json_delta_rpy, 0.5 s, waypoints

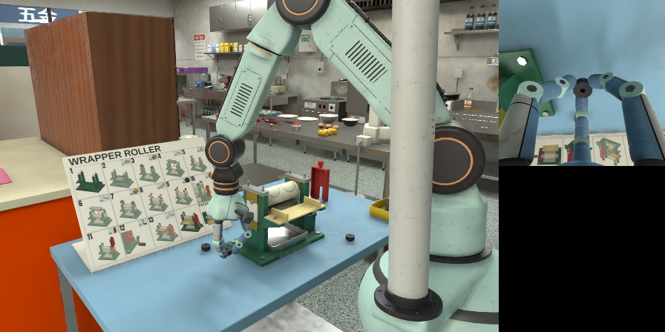R 378 193 60, 0 0 -100, 57 82 0, 19, tips 0 -17 146, 15 9 146, -16 9 146. Base. Camera -285 672 501, 74 -61 -27, -64 -77 0

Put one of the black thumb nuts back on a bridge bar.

{"arm": {"position": {"x": 1.3, "y": -14.1, "z": 130.0}, "rotation": {"roll": 0.0, "pitch": 0.5, "yaw": 50.8}, "grip": 0.03, "thumb": {"thumb_x": 0.0, "thumb_y": 8.2, "thumb_z": -3.9}, "index": {"index_x": -10.9, "index_y": -5.8, "index_z": -5.7}, "middle": {"middle_x": 10.7, "middle_y": -6.0, "middle_z": -5.7}}, "base": {"forward": -0.6, "left": 0.4, "turn_left": 0.0}}
